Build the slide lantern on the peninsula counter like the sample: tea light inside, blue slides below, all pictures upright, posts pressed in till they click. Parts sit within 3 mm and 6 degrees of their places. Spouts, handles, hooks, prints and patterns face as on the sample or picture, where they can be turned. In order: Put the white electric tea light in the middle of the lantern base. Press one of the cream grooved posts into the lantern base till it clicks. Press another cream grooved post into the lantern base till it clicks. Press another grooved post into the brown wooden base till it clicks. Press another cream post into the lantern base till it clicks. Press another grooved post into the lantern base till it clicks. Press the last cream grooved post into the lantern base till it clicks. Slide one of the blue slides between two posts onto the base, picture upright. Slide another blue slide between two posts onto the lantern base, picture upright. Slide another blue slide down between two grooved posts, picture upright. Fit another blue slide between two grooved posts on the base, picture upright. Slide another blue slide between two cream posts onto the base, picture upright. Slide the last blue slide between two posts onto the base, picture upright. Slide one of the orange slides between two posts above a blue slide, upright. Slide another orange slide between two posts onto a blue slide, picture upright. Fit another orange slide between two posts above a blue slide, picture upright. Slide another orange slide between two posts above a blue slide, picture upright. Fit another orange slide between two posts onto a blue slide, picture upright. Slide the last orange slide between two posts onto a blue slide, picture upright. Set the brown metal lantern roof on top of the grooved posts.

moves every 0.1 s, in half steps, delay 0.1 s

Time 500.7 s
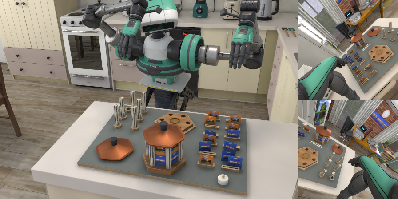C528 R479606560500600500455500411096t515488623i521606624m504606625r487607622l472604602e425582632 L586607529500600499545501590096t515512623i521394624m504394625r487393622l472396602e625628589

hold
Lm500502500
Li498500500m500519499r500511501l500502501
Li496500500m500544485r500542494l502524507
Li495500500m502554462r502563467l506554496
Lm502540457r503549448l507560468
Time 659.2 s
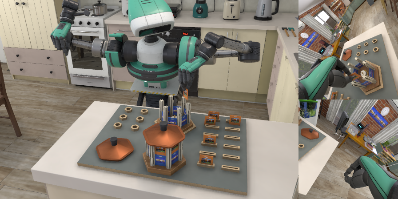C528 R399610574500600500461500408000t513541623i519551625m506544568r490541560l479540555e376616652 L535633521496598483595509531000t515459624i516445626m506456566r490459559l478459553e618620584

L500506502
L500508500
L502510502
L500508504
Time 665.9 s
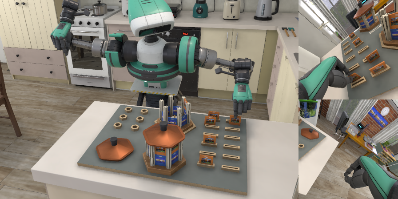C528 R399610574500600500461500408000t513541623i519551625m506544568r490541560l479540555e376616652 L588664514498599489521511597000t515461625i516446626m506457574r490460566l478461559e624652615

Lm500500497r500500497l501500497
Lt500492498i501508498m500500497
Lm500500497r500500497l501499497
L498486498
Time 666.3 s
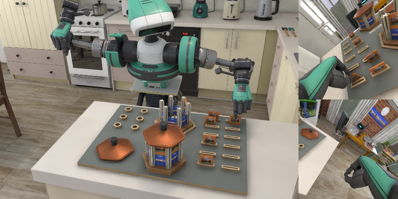C528 R399610574500600500461500408000t513541623i519551625m506544568r490541560l479540555e376616652 L588665514498599489521511597000t515460624i516447626m507457571r491460563l479461557e624652615

L493464495m500500497r500500497l500500498
L476442483500498498500t501492497m500500497r499500497l500499498
L450432470500498496500
L425430462499500494500
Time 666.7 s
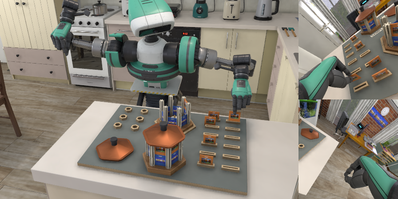C528 R399610574500600500461500408000t513541623i519551625m506544568r490541560l479540555e376616652 L585657512499599489521511597000t514461625i516447626m507457567r490460560l479460554e625650610

L411436462497500494500m500499499r500499499
L404446467497498494500
L398452471497498494500
L395454478497500494500
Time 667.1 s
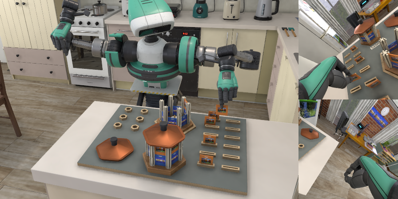C528 R399610574500600500461500408000t513541623i519551625m506544568r490541560l479540555e376616652 L568644504503599488520511597000t514461625i516448626m507456566r490459559l479459553e624634595

L393456484498500496500
L392458490498498496500
L391460495497498494500e442426436
Rt501502499 L389462501
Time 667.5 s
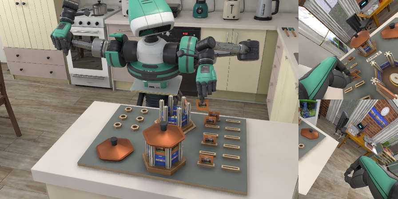C528 R399610574500600500461500408000t513541623i519551625m506544568r490541560l479540555e376616652 L546635501507599487520512597000t514461625i516448626m507456566r490459559l479459553e616617581

L390468509500500496500
L397474516498500496500
L412488522497500494500
L438504521e459476477
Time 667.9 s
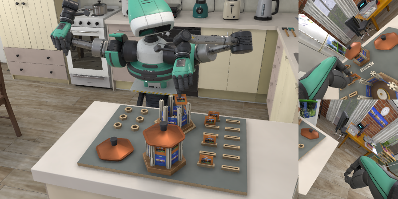C528 R399610574500600500461500408000t513541623i519551625m506544568r490541560l479540555e376616652 L525629503511598486520512597000t514461625i516448626m507456566r490459559l479459553e602603570

L471518511
L492520503t502492498i501506498r500499499
hold
L502502502
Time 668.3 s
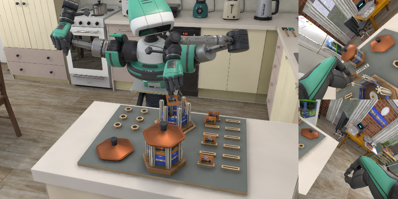C528 R399610574500600500461500408000t513541623i519551625m506544568r490541560l479540555e376616652 L519632505512598485520512597000t515461625i517448626m507456566r490458558l479459553e597600567

hold
hold
hold
hold
L500500498504498500500
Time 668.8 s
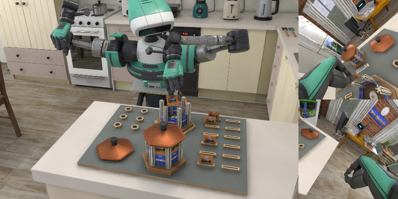C528 R399610574500600500461500408000t513541623i519551625m506544568r490541560l479540555e376616652 L519632505512598485520512597000t515462625i517449625m507456566r490458558l479459553e597601567

L498504496510494501500
L498508496510492501500
L498510496
L498508500
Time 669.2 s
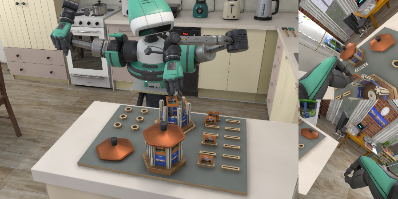C528 R399610574500600500461500408000t513541623i519551625m506544568r490541560l479540555e376616652 L518634504512599491516507598000t515462625i517449625m507456566r490458558l479459553e595600566

L496506502
L498504502502500502500
L500506500503500506500
L504508498503500508500t502490497i500504499
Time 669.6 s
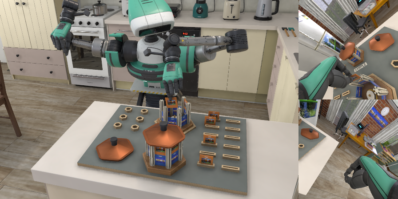C528 R399610574500600500461500408000t513541623i519551625m506544568r490541560l479540555e376616652 L518635505511599492516506599000t515462625i517449625m507456566r490458558l479459553e595600565

L506510499503500510500
L508510499503500508500
L508510499
L506510499
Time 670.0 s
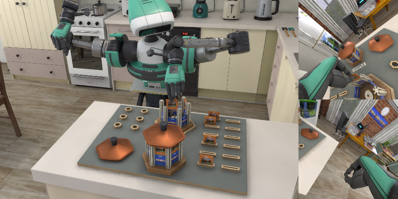C528 R399610574500600500461500408000t513541623i519551625m506544568r490541560l479540555e376616652 L519637504506600494516505599000t515461625i516447626m507456566r490458558l479459553e598602566

L504506500
hold
hold
hold
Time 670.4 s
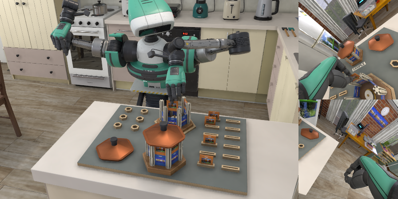C528 R399610574500600500461500408000t513541623i519551625m506544568r490541560l479540555e376616652 L520638504506600494516505599000t515461625i516447626m507456566r490458558l479459553e598603566

hold
Rt502503499 L500514500
L500528500
Rt501503499 L502536502
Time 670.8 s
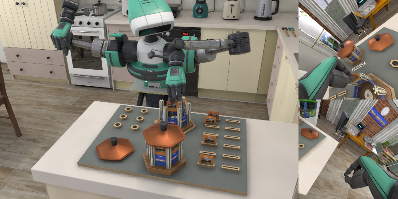C528 R399610574500600500461500408000t513541623i519551625m506544568r490541560l479540555e376616652 L520640504506600494516505599000t515461625i516447626m507456566r490458558l479459553e598603566

L502534502t502493498i501504499
L500528500t500498499i500501499
L500520500t500501500i500499500
Lt500501500i500498500
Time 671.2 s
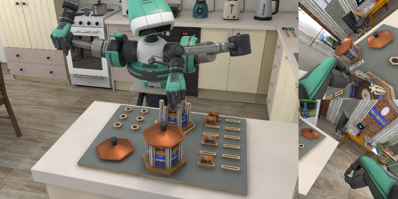C528 R399610574500600500461500408000t513541623i519551625m506544568r490541560l479540555e376616652 L520646504506600493516506599000t515462625i516448626m507456566r490458558l479459553e599605566

Lt500501500i499496501
Lt500501500
Lt500505499i498489500m500500501r500500501l500500501
Li499491499m500501505r500501504l500501503
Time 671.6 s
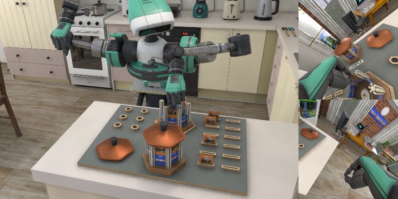C528 R399610574500600500461500408000t513541623i519551625m506544568r490541560l479540555e376616652 L520647504506600494516506599000t515464625i516446626m507456566r490458558l479459553e599605566

Lt500502500i499495499m500500506r500501504l500501504
Li500499500m500500505r500500504l500501504
L500488500r500500503l501501503
L500466500m500500502l500500502e500498500
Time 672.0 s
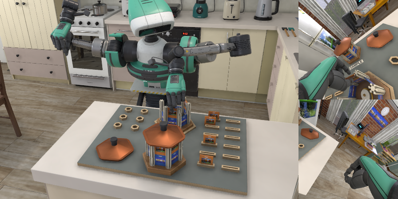C528 R399610574500600500461500408000t513541623i519551625m506544568r490541560l479540555e376616652 L520647504506600494516505599005t515467625i515439626m507456572r490459563l478461558e599605566

L509454493498502502500r500500502
L528462479r500500502l500500501
L552482462498502502500m500500501r500501501
L570506448498500504500r500501501
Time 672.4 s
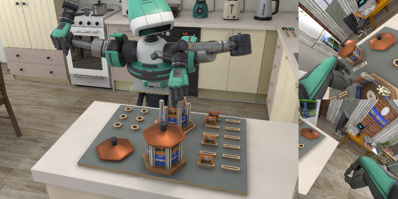C528 R399610574500600500461500408000t513541623i519551625m506544568r490541560l479540555e376616652 L523639501505600493517506598004t515467625i516439626m507456573r490459566l478461559e600605567

L584524440496500504500
L585534438496500504500
L583540438496502504500
L582544440496502504500
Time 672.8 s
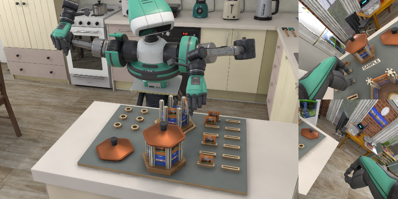C528 R399610574500600500461500408000t513541623i519551625m506544568r490541560l479540555e376616652 L539644490501600491517508598004t515467625i516439626m507456574r490460566l478461560e607611571

L572548447496502504500
L560552459e517534510
L539548473496500502500
L519536488
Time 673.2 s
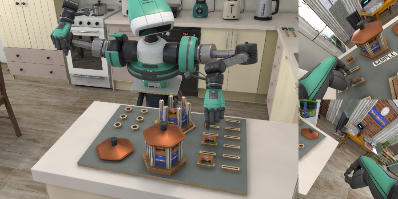C528 R399610574500600500461500408000t513541623i519551625m506544568r490541560l479540555e376616652 L553654480499600490518510598004t515467625i516439626m507456574r490460566l478461560e611618574

L502520498
L498508500500500500500
hold
hold
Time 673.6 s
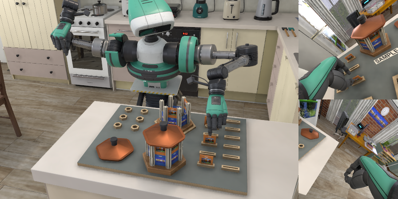C528 R399610574500600500461500408000t513541623i519551625m506544568r490541560l479540555e376616652 L554658478498599489518511598004t515467625i516439626m507456574r490460566l478461560e612620574

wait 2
L500510502
L500524502t500495500i500504500
L502530502t500493500i500506500
L502524502t500493500i501507500
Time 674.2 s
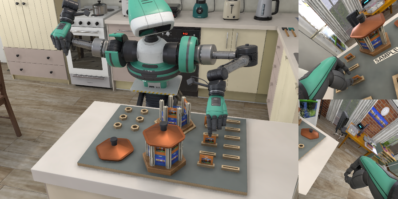C528 R399610574500600500461500408000t513541623i519551625m506544568r490541560l479540555e376616652 L554660479498599489518511598003t515466625i516440626m507456574r490460566l478461560e612621574

L500514502t500494499i501507499
Lt501494498i501507498r500500499
Lt501492497i501508497m500500497r500500497l501500497
hold
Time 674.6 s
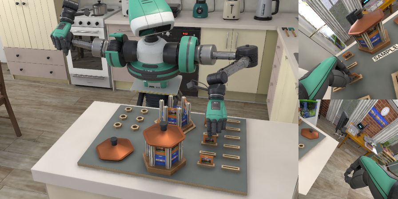C528 R399610574500600500461500408000t513541623i519551625m506544568r490541560l479540555e376616652 L554664479498599489518511598000t515460625i516446626m507456574r490460566l478461560e613621575

Lm500500497r500500497
Lm500500497r500500497l500500498
Lm500500497r500500497l500500498
L500488500500502500500
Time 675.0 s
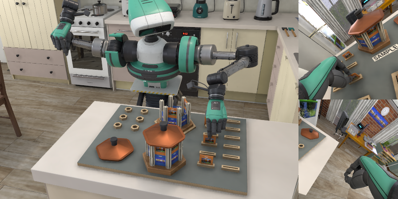C528 R399610574500600500461500408000t513541623i519551625m506544568r490541560l479540555e376616652 L554664479498599489518511598000t515459624i516446626m507456570r490460562l479461556e613621574

L500470500m500500497r500499498l500499498
L499448506500508500500
Rt501502499 L494436519500520498500
L488432536500530496500m500500499r499499499l500499499
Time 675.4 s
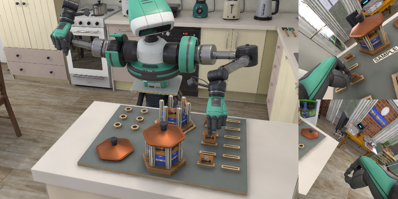C528 R399610574500600500461500408000t513541623i519551625m506544568r490541560l479540555e376616652 L554659479498599489520511597000t515459624i516446626m507456567r491460559l479460554e613620575

L478436553497538494500
L467442562497540494500
L459450565498540496500
L451456564498540496500
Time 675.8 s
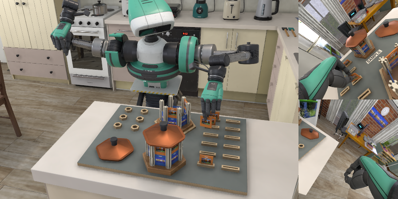C528 R399610574500600500461500408000t513541623i519551625m506544568r490541560l479540555e376616652 L550646489499599488543511590000t515459624i516446626m507456566r490459559l478459553e615620579

L447460563498540496500
L442462559498540496500
L438462555498540496500e491488489
Rt501503500 L434466552498538498500
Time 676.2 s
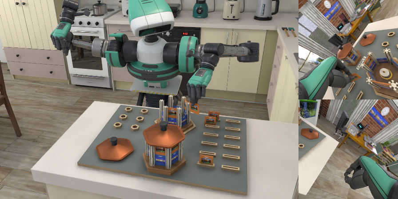C528 R399610574500600500461500408000t513540623i519551625m506544568r490541560l479540555e376616652 L540637501499599486566512574000t515459624i516446626m507456566r490459559l478459553e615618580

L429468548498538498500
L424470543496540498500
L422474537496540498500
L425484529496536498500
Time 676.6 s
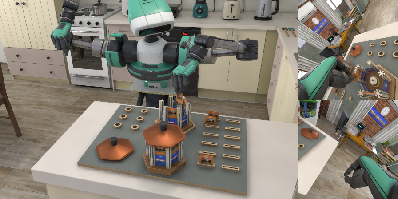C528 R399610574500600500461500408000t513541623i519551625m506544568r490541560l479540555e376616652 L525631511497599484584511553000t515459624i516446626m507456566r490459559l478459553e612614576

L434498520498532498500
L453510509498522500500
L478520503
L494518501500504502500
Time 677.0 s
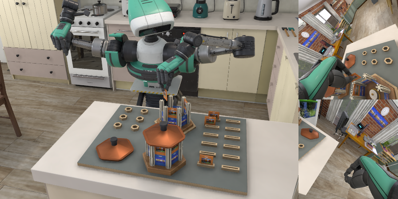C528 R399610574500600500461500408000t513541623i519551625m506544568r490541560l479540555e376616652 L512630515495598482594511533000t515459624i516446626m507456566r490459559l478459553e606609571

L502510502
hold
hold
hold
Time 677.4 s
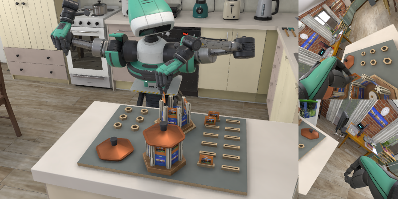C528 R399610574500600500461500408000t513541623i519551625m506544568r490541560l479540555e376616652 L511632515494598483594511531000t515459624i516446626m507456566r490459559l478459553e606610571

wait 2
L500504498500498500500
L500508498500496502500
L500512498
L500512500e502510498
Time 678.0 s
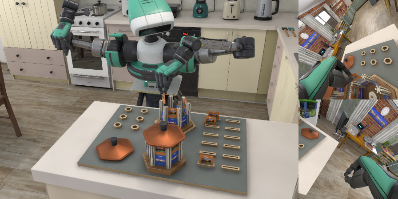C528 R399610574500600500461500408000t513541623i519551625m506544568r490541560l479540555e376616652 L511633515494598483594512532000t515459624i516446626m507456566r490459559l478459553e606610571

L500508504e502510498
L499504506
L500504502502500500500
L500508498506500501500
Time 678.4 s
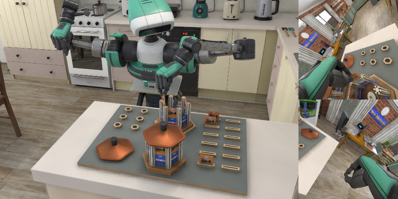C528 R399610574500600500461500408000t513541623i519551625m506544568r490541560l479540555e376616652 L511635515493598483594512533000t515459624i516446626m507456566r490459559l478459553e607612571

L501510494510500501500t502493498r500499499
L501512494510500503500
L501510494
L501510494
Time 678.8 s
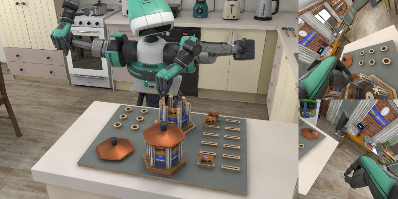C528 R399610574500600500461500408000t513541623i519551625m506544568r490541560l479540555e376616652 L511637514493599488594511533000t515459624i516446626m507456566r490458558l478459553e606612570

L502506496
hold
hold
L500514500
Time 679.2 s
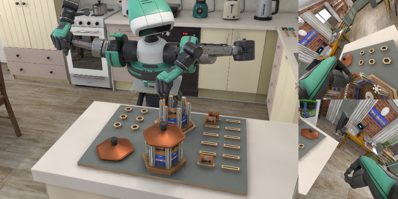C528 R399610574500600500461500408000t513541623i519551625m506544568r490541560l479540555e376616652 L511638514492599489594511533000t515459625i516446626m507456566r490458558l478459553e606613570

L502528500
L502536500
L502532500t501495498i501506498
L500526500t500498499i500502499
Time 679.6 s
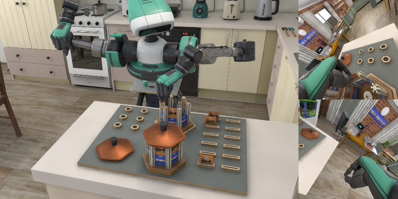C528 R399610574500600500461500408000t513541623i519551625m506544568r490541560l479540555e376616652 L511643514492599489594511533000t515459625i516446626m507456566r490458558l478459553e607614570

L500518500t500501500i500499500
Lt500501500i500498500
Lt500502500i500498500
Rt501502499 Lt500502500i500498500
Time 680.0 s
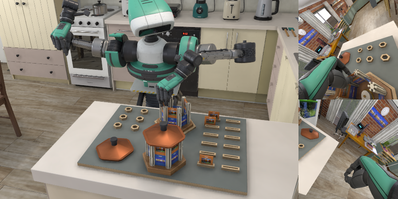C528 R399610574500600500461500408000t513541623i519551625m506544568r490541560l479540555e376616652 L511647513492599489594511533000t515461625i516445626m507456566r490458558l478459553e608615570

Lt500505500i499495500m500500501r500500501l500500501
Lm500501505r500500502l500500502
Ll500500503
Li500499500m500500505r500503504l501502504
